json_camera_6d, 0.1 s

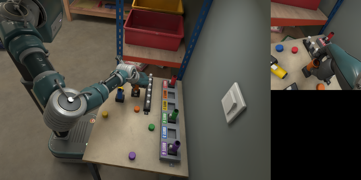R 9 -26 923, -17 50 85, 86 -35 38, 19, tips 15 28 124, 25 63 125, 5 61 125, -10 40 61, -21 39 55. Base. Camera 786, 7 -66 -75
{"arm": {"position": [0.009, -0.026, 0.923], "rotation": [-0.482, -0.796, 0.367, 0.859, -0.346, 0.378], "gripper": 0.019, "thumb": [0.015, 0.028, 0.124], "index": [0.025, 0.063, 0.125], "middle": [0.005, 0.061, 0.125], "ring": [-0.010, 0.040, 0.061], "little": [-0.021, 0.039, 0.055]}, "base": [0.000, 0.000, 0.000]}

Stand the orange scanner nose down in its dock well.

{"arm": {"position": [0.022, -0.043, 0.904], "rotation": [-0.336, -0.843, 0.420, 0.931, -0.230, 0.284], "gripper": 0.004, "thumb": [0.018, 0.055, 0.114], "index": [0.022, 0.048, 0.120], "middle": [0.005, 0.048, 0.119], "ring": [-0.010, 0.040, 0.059], "little": [-0.021, 0.039, 0.055]}, "base": [0.000, 0.000, 0.000]}
